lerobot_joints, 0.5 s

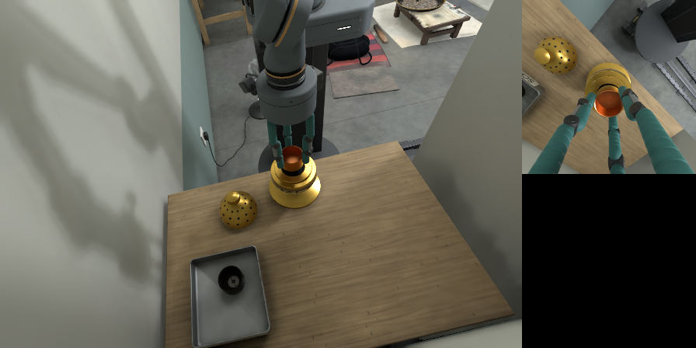R joints 33 -32 23 128 -9 34 -101, 476 -94 129, -1 0 -100, -100 -2 1, 49. Torso joints 764. Base. Camera 857 -139 597, -59 -5 -81, 11 98 -14
{"j1.pos": 33.5, "j2.pos": -32.0, "j3.pos": 23.1, "j4.pos": 128.3, "j5.pos": -8.6, "j6.pos": 33.6, "j7.pos": -101.2, "grip.pos": 38, "t1.pos": 764.2, "forward.pos": 0.0, "left.pos": 0.0, "turn_left.pos": 0.0}

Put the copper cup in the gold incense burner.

{"j1.pos": 33.4, "j2.pos": -32.2, "j3.pos": 26.2, "j4.pos": 128.8, "j5.pos": -7.5, "j6.pos": 29.4, "j7.pos": -99.9, "grip.pos": 32, "t1.pos": 764.3, "forward.pos": 0.0, "left.pos": 0.1, "turn_left.pos": 0.0}
